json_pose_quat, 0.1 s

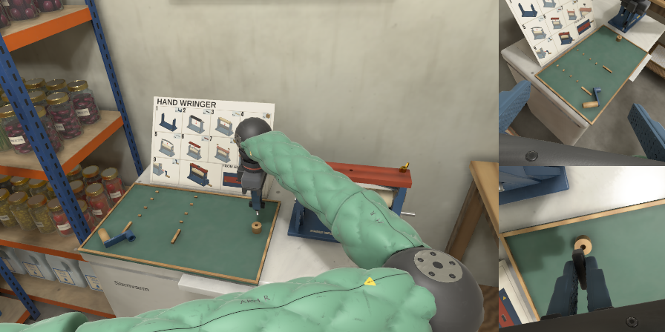R 626 -626 115, 0 0 -100, -94 33 0, 11. L 693 -11 383, 18 -79 -59, -98 -19 -4, 110. Base. Camera -76 -567 735, 82 -5 -58, -10 -99 -6
{"right": {"position": [0.626, -0.626, 0.115], "rotation": [0.001, 0.578, -0.816, -0.001], "gripper": 0.011}, "left": {"position": [0.693, -0.011, 0.383], "rotation": [0.272, 0.683, -0.575, 0.360], "gripper": 0.110}, "base": [0.000, 0.000, 0.000]}

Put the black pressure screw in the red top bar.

{"right": {"position": [0.625, -0.644, 0.167], "rotation": [0.000, 0.618, -0.786, -0.002], "gripper": 0.000}}
